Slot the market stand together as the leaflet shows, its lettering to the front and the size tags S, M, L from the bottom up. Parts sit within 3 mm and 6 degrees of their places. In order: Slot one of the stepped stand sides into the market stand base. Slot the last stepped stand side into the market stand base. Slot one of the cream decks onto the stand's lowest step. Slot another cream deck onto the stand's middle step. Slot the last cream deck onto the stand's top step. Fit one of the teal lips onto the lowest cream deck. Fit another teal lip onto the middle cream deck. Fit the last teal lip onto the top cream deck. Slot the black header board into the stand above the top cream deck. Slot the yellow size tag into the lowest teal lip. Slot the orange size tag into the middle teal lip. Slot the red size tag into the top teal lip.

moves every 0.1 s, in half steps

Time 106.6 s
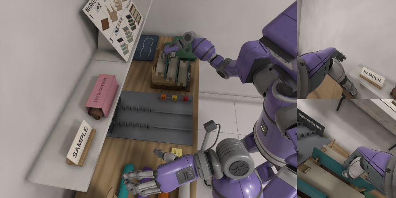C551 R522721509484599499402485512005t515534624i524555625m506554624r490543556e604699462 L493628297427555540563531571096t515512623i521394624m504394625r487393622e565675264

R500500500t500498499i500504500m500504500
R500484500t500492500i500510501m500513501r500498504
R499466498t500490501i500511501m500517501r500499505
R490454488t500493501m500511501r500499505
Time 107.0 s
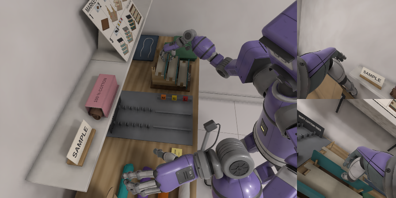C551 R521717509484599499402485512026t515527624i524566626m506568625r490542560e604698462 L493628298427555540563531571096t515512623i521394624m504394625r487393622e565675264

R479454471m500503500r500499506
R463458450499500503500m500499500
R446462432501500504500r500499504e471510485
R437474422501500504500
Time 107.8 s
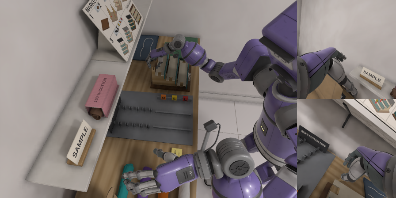C551 R498708480479598500403479512029t515525625i524568626m506569625r490540566e593701457 L493628298427555540563531571096t515512623i521394624m504394625r487393622e565675264

R428518423501502509500
R428522423503502508500
R428522425503500508500
R428526425501500509500e455514446
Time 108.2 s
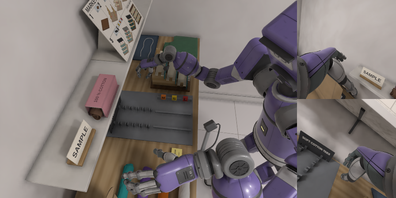C551 R482713464473596502405473513029t515525625i524568626m506569625r490540566e584704448 L493628298427555540563531571096t515512623i521394624m504394625r487393622e565675264

R428528425501500509500
R426526426503500508500
R424526428503500508500
R424524428502502506500
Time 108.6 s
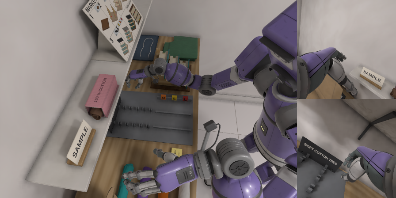C551 R466718449468595503406468513029t515525625i524568626m506569625r490540566e574706437 L493628298427555540563531571096t515512623i521394624m504394625r487393622e565675264

R424524428502502506500
R424520428502500506500
R423518426502500506500
R425516429502500506500
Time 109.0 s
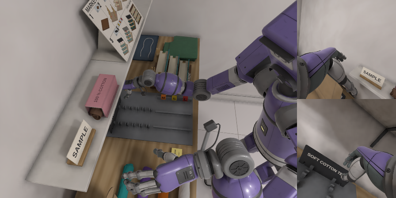C551 R450722434465594504407465513029t515525625i524568626m506569625r490540566e563702425 L493628298427555540563531571096t515512623i521394624m504394625r487393622e565675264

R431514435502500506500
R447510448e460470476
R465506468e475476490
R483504489501502502500e488488496
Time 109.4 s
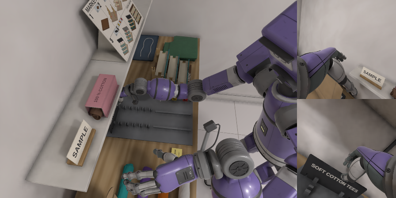C551 R440724424463593505408463513029t515525625i524568626m506569625r490540566e555696419 L493628297427555540563531571096t515512623i521394624m504394625r487393622e565675264

R495500496
hold
hold
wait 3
R499500503
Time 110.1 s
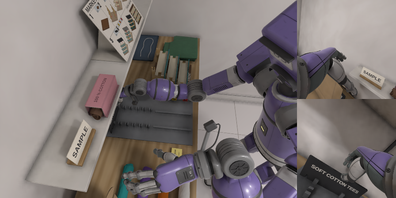C551 R440724424462592505408462513029t515525625i524568626m506569625r490540566e554696418 L493628298427555540563531571096t515512623i521394624m504394625r487393622e565675264

hold
hold
hold
R500520500t500506500i500493499m500495500
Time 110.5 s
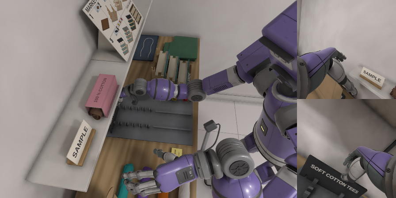C551 R439724424462592506408462513028t515525625i524568626m506569625r490540566e554695419 L493628298427555540563531571096t515512623i521394624m504394625r487393622e565675264

R502538499
R502544499499498498500t500506500i500493500m500495500
R500534500t500505500i500495500m500495500
R500522500500500500500t500505500i500495500m500495500
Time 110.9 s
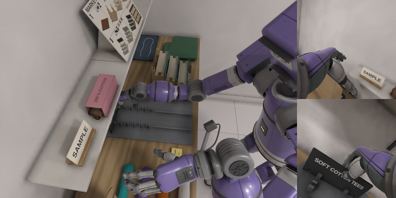C551 R440732424463593505408463512013t515533625i524559626m506562625r490540566e554696418 L493628298427555540563531571096t515512623i521394624m504394625r487393622e565675264

R502512499t500505500i500494500m500495500
R500502500t500505500i500495500m500495500
Rt500505500i500494500m500495500
Rt500501500i500499500m500495500
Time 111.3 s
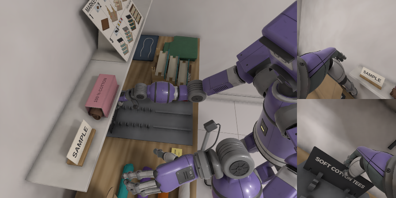C551 R440733424463593505408462513005t515536625i525555626m506556626r490540566e555696418 L493628297427555540563531571096t515512623i521394624m504394625r487393622e565675264

Rt500502499i499497499m500499500
Rt501509497i498494498m500497498r500500499
Rt501516495i498492497m499495497r500500497
Rt502520493i498490496m499493496
Rm499493496r500500497
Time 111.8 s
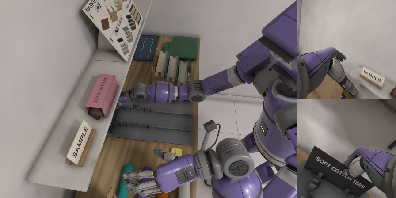C551 R440733424463593505408463513002t515538625i524554626m506555625r490540563e555696418 L493628297427555540563531571096t515512623i521394624m504394625r487393622e565675264

R498494501498500494500i497489496m500492496r500500497
R497488499498500487500
R496480501499500484500r500500497
R497480499498500482500
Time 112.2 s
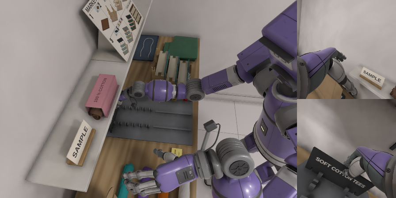C551 R440731424470595504406470513002t515538625i524554626m507555625r490540560e552693418 L493628298427555540563531571096t515512623i521394624m504394625r487393622e565675264

R498480501497500481500i498490496r500501497
R498480501497500481500
R500472500
R507466503499500496500m499494497r500501498
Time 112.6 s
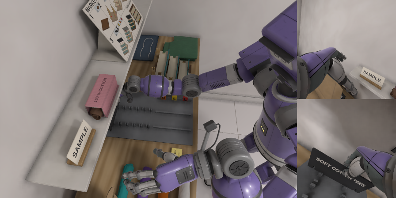C551 R440727424481598502403481514001t515538625i524553626m507554625r490541557e547686418 L493628298427555540563531571096t515512623i521394624m504394625r487393622e565675264

R529472508
R552476514
R576474522
R588462529
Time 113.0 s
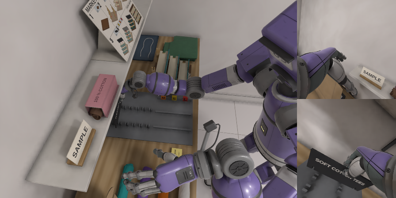C551 R449721427482598503403482514001t515538625i524553626m506554625r490542556e554695422 L493628298427555540563531571096t515512623i521394624m504394625r487393622e565675264

R592452531500502500500
R587444534
R581438536
R578434543
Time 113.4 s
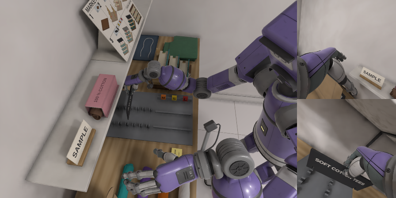C551 R468709434481598503403481514001t514538625i524553626m506554625r490542556e566703429 L493628297427555540563531571096t515512623i521394624m504394625r487393622e565675264

R573432546
R569430551
R563430557499502498500
R556432561
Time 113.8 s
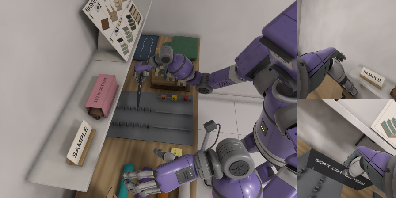C551 R482695444481598503403481515001t514538625i524553626m506554625r490542556e570702438 L493628298427555540563531571096t515512623i521394624m504394625r487393622e565675264

R553434571
R548438578
R542448587
R538456592
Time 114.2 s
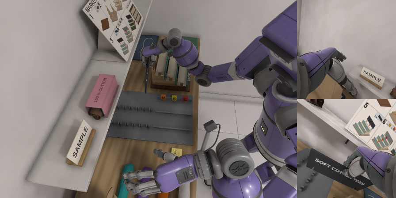C551 R492683460482598503403481515001t514538625i524553626m506554625r490542556e571697448 L493628298427555540563531571096t515512623i521394624m504394625r487393622e565675264

R534468597502502499500
R529478600
R525492605
R521502606
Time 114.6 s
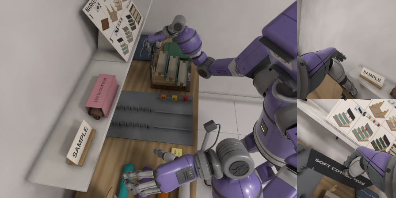C551 R499678481482598503403482516001t514538625i524553626m506554625r490542556e575691458 L493628297427555540563531571096t515512623i521394624m504394625r487393622e565675264

R518514605500502500500e513480527
R514522603
R513532597
R511536586
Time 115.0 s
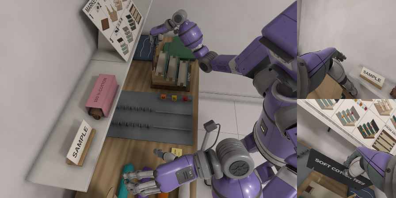C551 R502682503482598503403482516001t514538625i524553626m506554625r490542556e578686463 L493628298427555540563531571096t515512623i521394624m504394625r487393622e565675264

R508536564
R506528542
R502514518
hold
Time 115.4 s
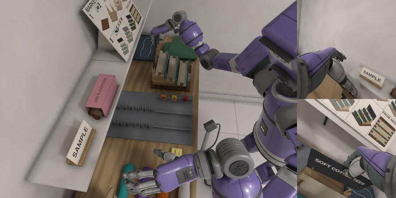C551 R504688513482598503403482517001t514538625i524553626m506554625r490542556e579684465 L493628298427555540563531571096t515512623i521394624m504394625r487393622e565675264

hold
Rt504519493i498492497r500501500
hold
hold
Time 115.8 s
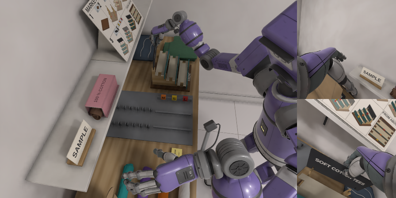C551 R504688512482598503403482517001t515538625i524553626m506554625r490543556e579684465 L493628298427555540563531571096t515512623i521394624m504394625r487393622e565675264

hold
hold
hold
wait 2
R499508498498506497500
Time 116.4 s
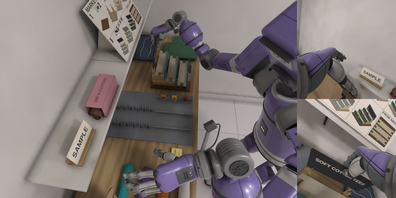C551 R503688512482598503403482517001t515538625i524553626m506554625r490543556e579685465 L493628298427555540563531571096t515512623i521394624m504394625r487393622e565675264

R496518498493510493500
R496522498496508493500
R498520501
R500522500500502500500
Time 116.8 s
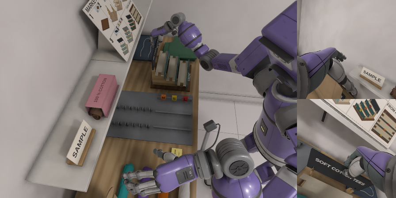C551 R503692512486599502403486522001t515538625i524553626m506554625r490543556e579685465 L493628298427555540563531571096t515512623i521394624m504394625r487393622e565675264

R500520500
R500514500
hold
hold
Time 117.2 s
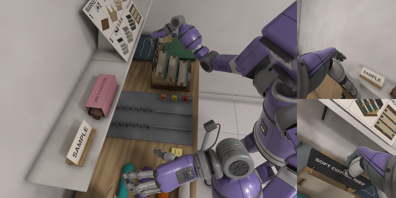C551 R503696512486599501404486523001t515538625i524553626m506554625r490543556e580687464 L493628298427555540563531571096t515512623i521394624m504394625r487393622e565675264

hold
R503502501
R503506501
R501510502
R500510500
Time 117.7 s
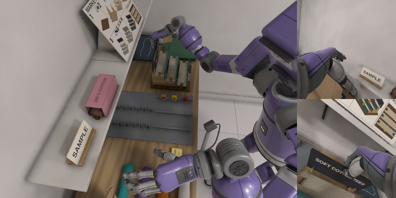C551 R503697512486599501404486523001t515538625i524553626m506554625r490543556e580687464 L493628298427555540563531571096t515512623i521394624m504394625r487393622e565675264

R500512500
R500512500
hold
R500504500
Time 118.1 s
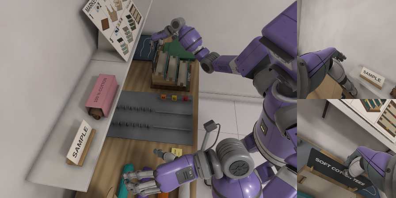C551 R503699512486599501404486523001t515538625i524553626m506554625r490543556e580688463 L493628298427555540563531571096t515512623i521394624m504394625r487393622e565675264

hold
hold
hold
R500508500
R498514501499498498500
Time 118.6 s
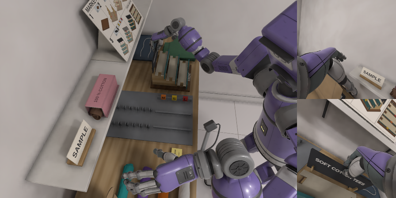C551 R503700512486599501404486523001t515538625i524553626m506554625r490543556e581689463 L493628298427555540563531571096t515512623i521394624m504394625r487393622e565675264

R498514501
R500508500
R502506499
hold
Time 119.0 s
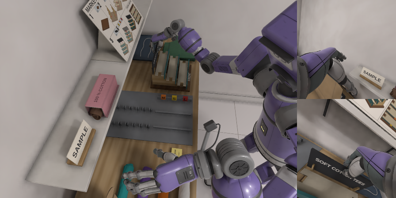C551 R503702512486599501403486522001t515538625i524553626m506554625r490543556e581689463 L493628297427555540563531571096t515512623i521394624m504394625r487393622e565675264

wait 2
Rt501510497i499496499m500497499
R500500500t500499500i500499500m500499500
Ri500501500m500501500
Rt500498500i500501500m500502500
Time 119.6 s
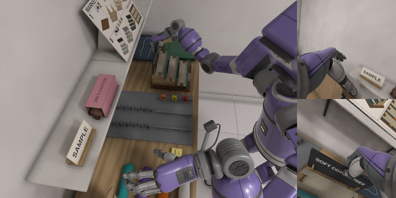C551 R503702512486599501403487522004t515536625i524554626m507555625r490543556e581689463 L493628297427555540563531571096t515512623i521394624m504394625r487393622e565675264

Rt500499500i500503500m500503500
R500496500t500498500i500503500m500503500
R500480500t500493500i500510500m500508500r500499504
R500464500500502500500t500488499i500514499m500513500r500499505
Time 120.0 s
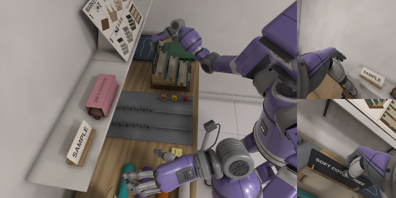C551 R503700512486599501403487522011t514533625i524559626m507560625r490543557e581688463 L493628298427555540563531571096t515512623i521394624m504394625r487393622e565675264

R501464490498506501500t500489499i499513499r500499505
R505472478497512502500r500499505
R509478458496522505500r500499505
R511480440494530506500r500499504e500546460
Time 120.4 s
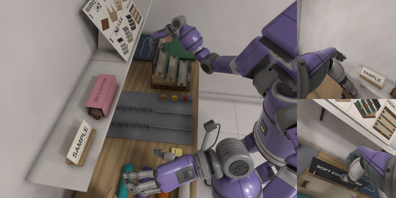C551 R504694508485599500406485531033t514523624i523571625m507571625r490541564e581690462 L493628298427555540563531571096t515512623i521394624m504394625r487393622e565675264

R515484431493534507500
R517488427493538507500m500501500
R519496423493538507500
R520504420493538507500
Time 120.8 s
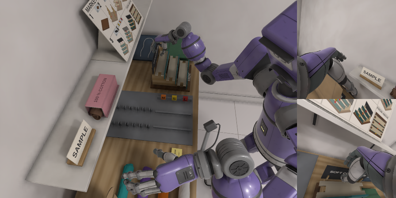C551 R507691493479598501418482555034t514522624i523571625m507571625r490541566e581701451 L493628298427555540563531571096t515512623i521394624m504394625r487393622e565675264

R523514421492538505500
R524522423492538505500
R525532424493536507500
R529544427493536507500
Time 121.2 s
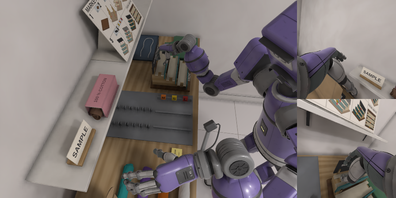C551 R512695477474596502438481576035t514522624i523571625m507572625r490541566e584710437 L493628298427555540563531571096t515512623i521394624m504394625r487393622e565675264

R532558432493538507500
R533566438493538507500e562536441
R532574443492536505500e582528473
R535580451492536505500e588518493
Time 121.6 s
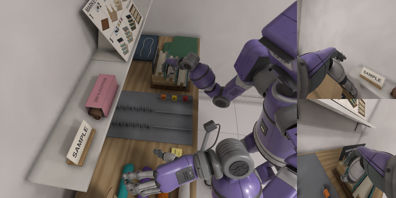C551 R519708463469595505462483591035t514522624i523572625m507572625r490541566e597718425 L493628297427555540563531571096t515512623i521394624m504394625r487393622e565675264

R533584459493538507500e582510502
R533582467493538507500e571504506
R532580472493538507500e558500505
R530578476493538507500e544500502
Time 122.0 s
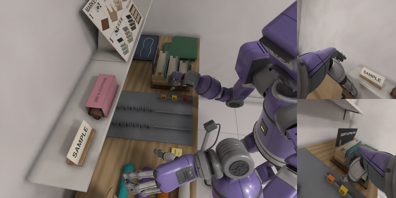C551 R526726456466594509489486598035t514522624i523572625m507572625r490541566e612720425 L493628297427555540563531571096t515512623i521394624m504394625r487393622e565675264

R527568483493536507500e528500496
R526560485493534507500e519502492
R518544488494526506500e510500493
R512530492497518502500e503500498
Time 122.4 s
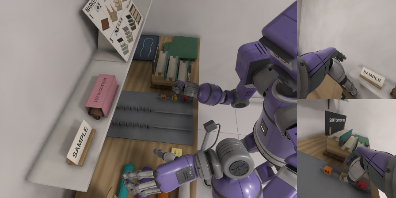C551 R531738453464592513513491599035t514522624i523572625m507572625r490541566e617720424 L493628297427555540563531571096t515512623i521394624m504394625r487393622e565675264

R503512498498510501500e498500501
hold
hold
R500498500
